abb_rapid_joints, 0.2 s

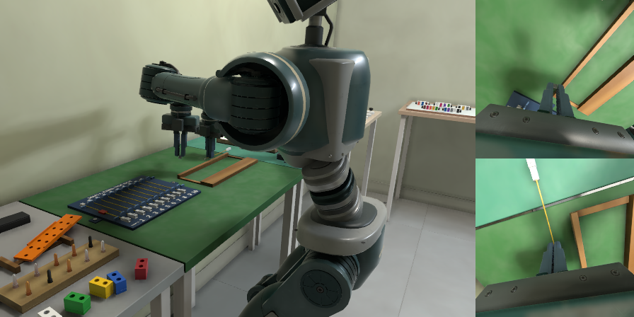R joints 66 52 -74 89 -105 87 128, 495 -309 12, 0 -1 -100, -100 5 0, 1. L joints 91 -13 -102 54 97 -84 -2, 482 -112 70, -1 6 -100, -93 -36 -1, 8. Torso joints 348. Base. Camera -275 868 446, 46 -83 -30, -87 -49 4
T_ROB_R: MoveAbsJ [65.5,52.3,-73.6,88.8,-104.9,86.6,127.9], vmax, fine, tool0;
T_ROB_R: g_MoveTo 1.0;
T_ROB_L: MoveAbsJ [90.6,-13.3,-101.7,53.7,96.8,-84.3,-2.4], vmax, fine, tool0;
T_ROB_L: g_MoveTo 8.4;
Set_torso [348.2];
Set_base [0.0,0.0,0.0];

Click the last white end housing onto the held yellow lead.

T_ROB_R: MoveAbsJ [65.2,52.2,-73.7,88.5,-105.1,86.2,127.8], vmax, fine, tool0;
T_ROB_R: g_MoveTo 0.4;
T_ROB_L: MoveAbsJ [90.3,-13.4,-101.9,52.9,98.3,-83.9,18.4], vmax, fine, tool0;
T_ROB_L: g_MoveTo 0.0;
Set_torso [349.8];
Set_base [0.1,0.0,0.0];
